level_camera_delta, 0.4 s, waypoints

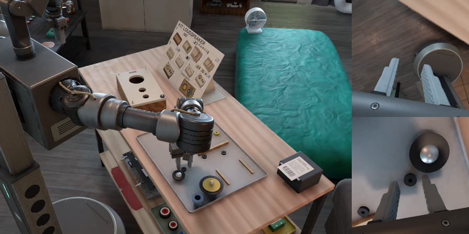R 39 1062 980, 0 100 0, -96 0 -27, 35. L -556 840 1596, 0 100 0, 72 0 -70, 36. Base. Camera 1892, 0 64 77, 100 -1 0

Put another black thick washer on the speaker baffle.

R500512499500500500492 L500500500 B500500500
